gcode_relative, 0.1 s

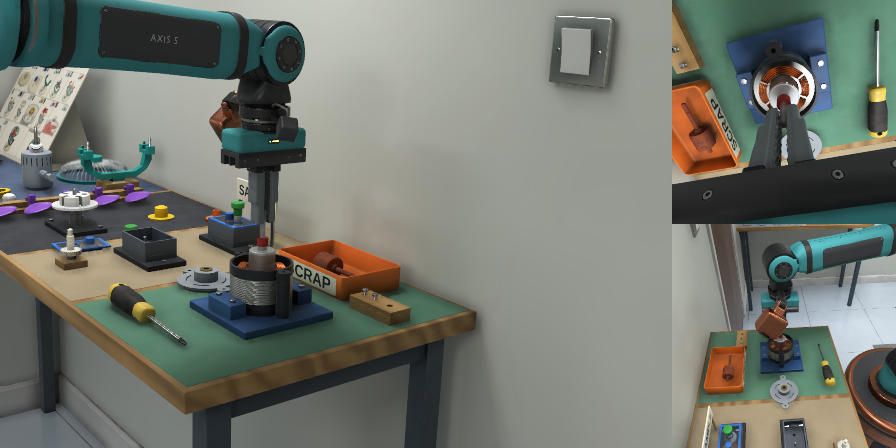R 665 -105 149, 0 0 -100, -94 33 0, 7. Camera -278 -803 442, 83 51 -25, 53 -85 4

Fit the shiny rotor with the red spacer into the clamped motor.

G91 G1 X0.9 Y0.3 Z-5.5 A0.0 B0.0 C0.0 S0.0
